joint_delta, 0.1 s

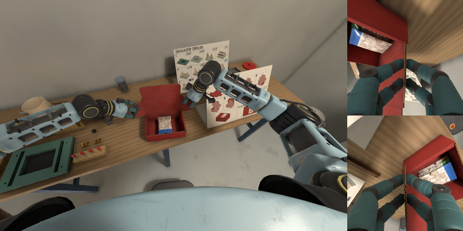R joints 58 40 -61 102 67 -85 -92, 510 -118 177, 17 22 -96, -82 57 -2, 0, tips 18 -7 130, 19 7 130, -19 7 131, -19 -6 131. L joints 64 69 -82 118 72 -36 -90, 496 155 176, 45 -52 -73, 77 64 2, 0, tips 18 6 130, 19 -7 130, -19 -8 131, -19 5 131. Torso joints 814. Base. Head -5 56. Camera 124 -6 652, 55 -5 -83, -9 -100 0

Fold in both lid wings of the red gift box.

R485497499546446489665500t500515492i500478487m500477487r500522486 L454491517577234449823500t500486493i500520488m500523487r500477486 B500500500
